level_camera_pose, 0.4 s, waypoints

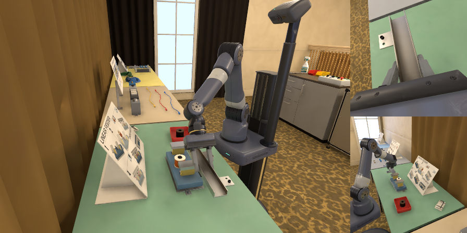R 112 443 601, 15 74 -65, -97 0 -23, 45. Base. Camera 586, 1 38 93, 100 -2 0
R528611400515574435403500477045 B500500500

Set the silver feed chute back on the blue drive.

R512611432515574435403500477035
